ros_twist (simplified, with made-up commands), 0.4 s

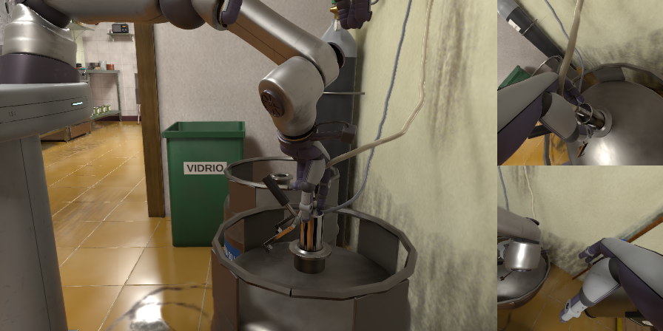R 533 -229 894, -3 5 -100, 100 6 -3, 106, tips 16 -12 136, 28 115 137, 5 116 138, -18 116 134. L 597 11 588, -3 0 -100, -38 -93 1, 53, tips 17 -17 137, 26 -86 138, 5 -86 138, -11 -31 87. Camera 505 -632 832, -4 97 -25, 100 4 0

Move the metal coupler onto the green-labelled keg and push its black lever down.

right_twist: {linear: {x: 0.000, y: 0.000, z: 0.000}, angular: {x: 0.00, y: 0.00, z: 0.00}}
right_gripper: {position: 0.106}
right_thumb: {thumb_x: 0.000, thumb_y: 0.000, thumb_z: 0.000}
right_index: {index_x: 0.000, index_y: 0.000, index_z: 0.000}
right_middle: {middle_x: 0.000, middle_y: 0.000, middle_z: 0.000}
right_ring: {ring_x: 0.000, ring_y: 0.000, ring_z: 0.000}
left_twist: {linear: {x: -0.050, y: 0.022, z: 0.123}, angular: {x: -0.01, y: -0.03, z: 0.00}}
left_gripper: {position: 0.027}
left_thumb: {thumb_x: 0.000, thumb_y: -0.034, thumb_z: 0.000}
left_index: {index_x: -0.003, index_y: 0.032, index_z: 0.000}
left_middle: {middle_x: 0.000, middle_y: 0.037, middle_z: -0.001}
left_ring: {ring_x: 0.000, ring_y: 0.000, ring_z: 0.000}
